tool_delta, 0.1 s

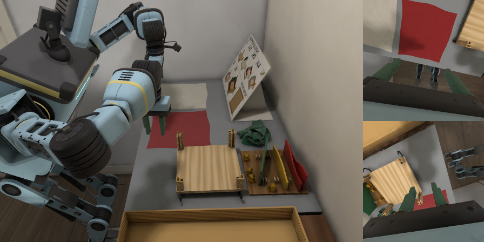R -124 544 722, 0 100 0, -98 0 18, 39. L -127 517 1013, -1 100 1, -1 1 -100, 110. Base. Camera 1527, -4 58 81, 100 7 0

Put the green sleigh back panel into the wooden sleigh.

R500500500 L500500500 B510522500
